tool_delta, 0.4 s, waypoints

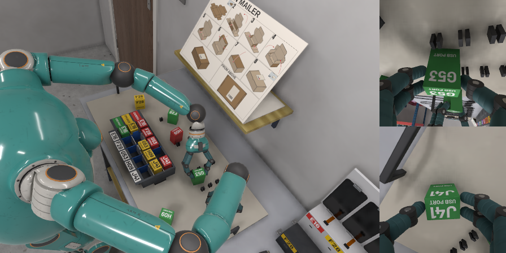R 202 919 417, 0 100 0, -95 0 32, 48, tips 0 -33 145, 12 32 147, -12 32 147. L 122 928 564, 12 81 -58, 96 6 27, 43, tips 0 31 146, 12 -29 147, -12 -29 146. Base. Camera 990, 7 76 65, 100 -10 0

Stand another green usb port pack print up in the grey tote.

R500500500500500500480t500503500i500495500m500494500 L485492479500501505510t500505500i500495500m500495500 B500500500
